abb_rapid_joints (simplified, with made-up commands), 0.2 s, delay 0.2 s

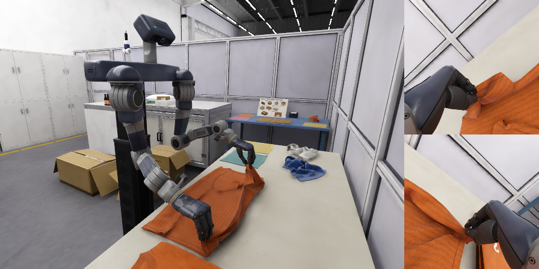R joints 82 -16 -45 103 33 -45 -53, 476 -298 869, 40 -2 -92, 91 -5 40, 0, tips 16 41 124, 22 52 126, 4 48 126, -13 47 122, -27 49 110. L joints -37 -5 30 115 -1 -57 5, 479 161 936, 30 -2 -95, -95 7 -30, 0, tips 14 -39 125, 22 -51 126, 4 -50 125, -12 -47 122, -27 -49 109. Torso joints 651. Base. Camera 725 -829 1346, -44 86 -25, 89 46 1
T_ROB_R: MoveAbsJ [81.6,-16.1,-45.4,102.7,33.3,-45.0,-53.5], v10, fine, tool0;
T_ROB_R: g_MoveTo 0.0;
T_ROB_R: Set_thumb [16.2,40.6,124.2];
T_ROB_R: Set_index [22.3,52.0,126.2];
T_ROB_R: Set_middle [4.1,48.4,125.7];
T_ROB_R: Set_ring [-12.7,46.8,121.7];
T_ROB_R: Set_little [-27.3,49.1,109.6];
T_ROB_L: MoveAbsJ [-37.4,-5.3,30.1,115.5,-1.3,-56.5,4.9], v10, fine, tool0;
T_ROB_L: g_MoveTo 0.0;
T_ROB_L: Set_thumb [13.8,-39.4,124.7];
T_ROB_L: Set_index [21.6,-51.5,126.0];
T_ROB_L: Set_middle [3.8,-49.7,125.3];
T_ROB_L: Set_ring [-12.3,-47.3,122.1];
T_ROB_L: Set_little [-27.4,-48.7,109.4];
Set_torso [651.0];
Set_base [0.0,0.0,0.0];

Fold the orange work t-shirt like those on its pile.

T_ROB_R: MoveAbsJ [78.8,-22.7,-33.8,101.9,52.0,-43.5,-76.1], v300, fine, tool0;
T_ROB_R: Set_thumb [20.7,77.1,103.2];
T_ROB_R: Set_index [18.9,27.6,114.2];
T_ROB_R: Set_middle [5.2,37.2,119.3];
T_ROB_R: Set_little [-27.2,49.1,109.6];
T_ROB_L: MoveAbsJ [-33.8,-26.1,18.2,119.3,-14.1,-34.7,25.0], v500, fine, tool0;
T_ROB_L: Set_thumb [20.0,-78.3,103.3];
T_ROB_L: Set_index [18.4,-26.7,113.4];
T_ROB_L: Set_middle [4.8,-40.2,119.8];
T_ROB_L: Set_ring [-12.3,-47.6,122.0];
T_ROB_L: Set_little [-27.3,-48.7,109.4];
